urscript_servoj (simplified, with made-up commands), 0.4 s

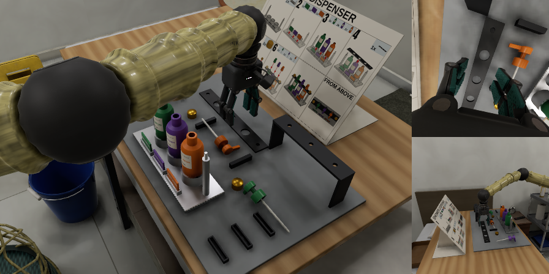R joints 110 17 61 73 -64 -75 -55, 890 -22 58, 0 0 -100, -98 -22 0, 60. Torso joints 516. Camera 592 -684 653, 22 69 -69, 95 -30 0
servoj([1.9172, 0.3016, 1.0643, 1.2789, -1.1218, -1.3109, -0.9613])
rq_move(118)
set_torso([0.516])

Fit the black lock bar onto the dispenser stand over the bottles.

servoj([1.8930, 0.2986, 1.0473, 1.2850, -1.1346, -1.2769, -0.9556])
set_torso([0.515])
